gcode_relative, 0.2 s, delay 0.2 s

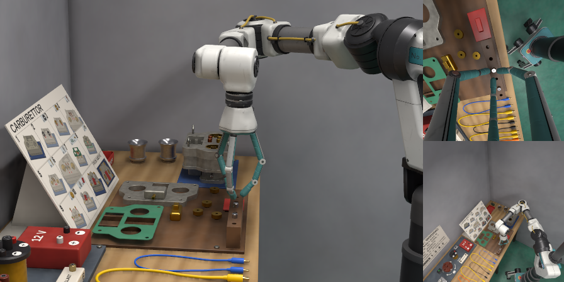R 313 -307 86, 0 0 -100, -20 98 0, 19, tips 0 -16 199, 14 8 199, -14 8 199. Base. Camera 1109 966 644, -48 -83 -28, -87 49 2

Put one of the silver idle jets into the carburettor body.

G91 G1 X-1.1 Y-0.3 Z-12.5 A0.0 B0.0 C0.0 S19.1
